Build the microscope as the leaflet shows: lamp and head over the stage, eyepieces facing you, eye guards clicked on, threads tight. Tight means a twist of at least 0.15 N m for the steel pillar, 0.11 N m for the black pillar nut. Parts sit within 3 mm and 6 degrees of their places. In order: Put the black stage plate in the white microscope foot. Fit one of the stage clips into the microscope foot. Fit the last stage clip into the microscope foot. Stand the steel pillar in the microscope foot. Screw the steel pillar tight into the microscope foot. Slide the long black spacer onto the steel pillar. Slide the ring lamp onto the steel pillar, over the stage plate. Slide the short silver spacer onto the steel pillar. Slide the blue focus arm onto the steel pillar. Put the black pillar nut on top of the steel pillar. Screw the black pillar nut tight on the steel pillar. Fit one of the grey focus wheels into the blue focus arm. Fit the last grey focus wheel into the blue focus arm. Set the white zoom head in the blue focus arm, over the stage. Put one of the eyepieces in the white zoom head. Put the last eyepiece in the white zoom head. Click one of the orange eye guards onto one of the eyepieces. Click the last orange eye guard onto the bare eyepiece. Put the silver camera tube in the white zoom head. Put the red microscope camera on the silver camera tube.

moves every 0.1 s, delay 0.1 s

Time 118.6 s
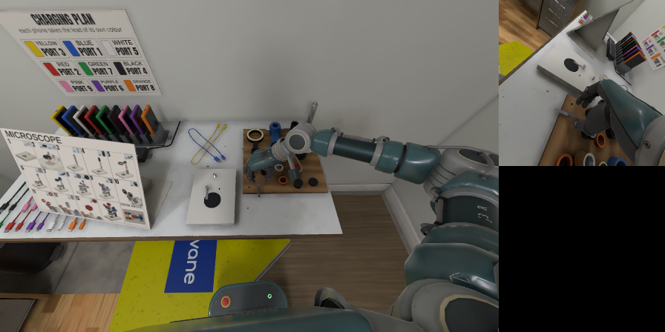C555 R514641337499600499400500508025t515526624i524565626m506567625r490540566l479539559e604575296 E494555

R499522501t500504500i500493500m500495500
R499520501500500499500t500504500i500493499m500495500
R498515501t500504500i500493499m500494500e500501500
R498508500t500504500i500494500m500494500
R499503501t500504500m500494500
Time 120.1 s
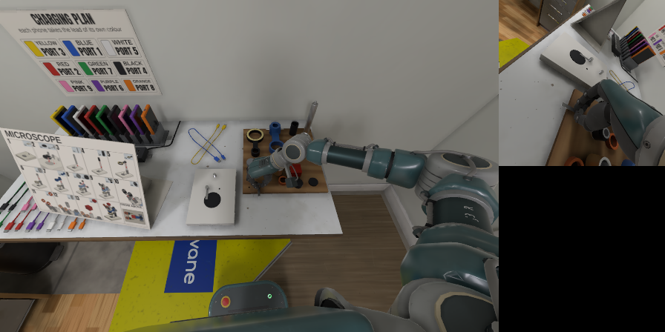C555 R514651337500600499400500508004t515535624i524552625m507557625r490540560l479540554e602578297 E494555

R498487501
R494480501
R486476499i499498499r500501499l500501499
R469477497502500499500
R452482496503499499500
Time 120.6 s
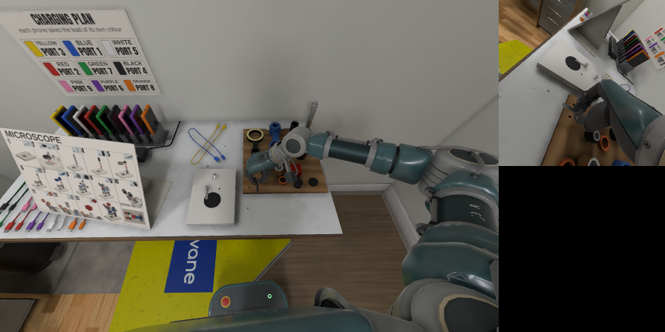C555 R510641336500600500400500508005t515535624i524552625m507557625r490542557l478541552e600575300 E494555

R443491495503499499500e466500527
R442500495502499499500e462503526
R450509495502499499500
R460514496502500499500t500508498m499495498r500501499l500501500
R476516498502500500500t500509497i499496499m499494497
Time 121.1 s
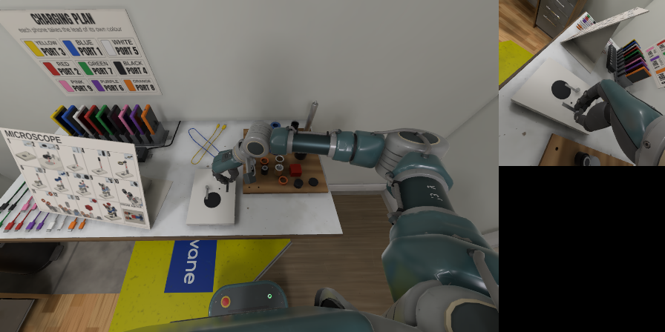C555 R482640334503600504400502506005t515535624i524553625m507557625r490542557l478541552e580578312 E494555

R488515500t500510497
R496510500t500508498l500500499
Rt500506498i500497499m500495498
R499502501i500498499
Rl501500500
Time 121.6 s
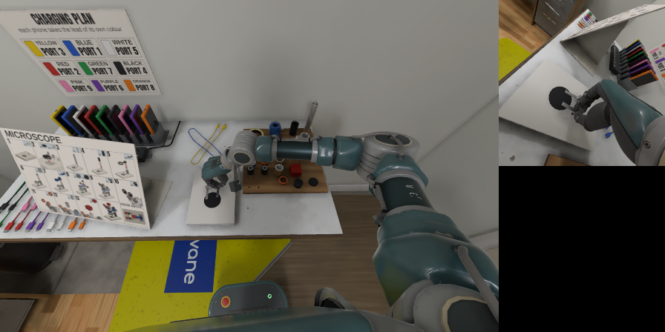C555 R478644333502600506400502506004t515535624i524552625m506556625r490543556l478542551e577581313 E494555

R499502501
R499505501500499500500
R499509501
R499510501
R499507501
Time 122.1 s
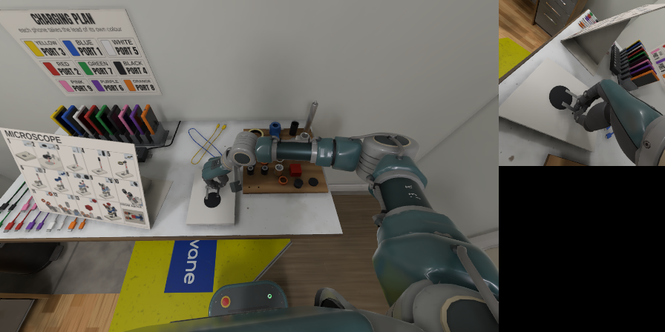C555 R478646333502600506400502505004t515535624i524552625m506556625r490543556l478542551e577582312 E494555

R499504501
hold
hold
hold
R499505501500499500500
R499508501
